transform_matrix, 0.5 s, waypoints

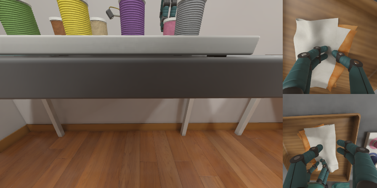R 578 -82 98, 5 -1 -100, -100 -2 -5, 36, tips 0 -27 145, 12 26 146, -12 26 146. L 638 51 24, -2 -1 -100, 95 32 -2, 9, tips 0 13 146, 12 -13 147, -12 -13 147. Base. Head 0 23. Camera 176 0 3, 92 0 -39, 0 -100 0
right matrix: 0.024 -0.998 0.051 0.578 -1.000 -0.025 -0.007 -0.082 0.008 -0.051 -0.999 0.098; gripper: 0.036; thumb: 0.000 -0.027 0.145; index: 0.012 0.026 0.146; middle: -0.012 0.026 0.146
left matrix: -0.320 0.947 -0.016 0.638 0.947 0.320 -0.010 0.051 -0.005 -0.018 -1.000 0.024; gripper: 0.009; thumb: 0.000 0.013 0.146; index: 0.012 -0.013 0.147; middle: -0.012 -0.013 0.147
base: 0.000 0.000 0.000
head: 0.002 0.400

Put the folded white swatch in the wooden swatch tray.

right gripper: 0.037; thumb: 0.000 -0.028 0.145; index: 0.012 0.027 0.146
left matrix: -0.319 0.948 -0.014 0.641 0.948 0.319 -0.009 0.053 -0.004 -0.017 -1.000 0.023; gripper: 0.000; thumb: 0.000 0.004 0.145; index: 0.012 -0.004 0.147; middle: -0.012 -0.002 0.146
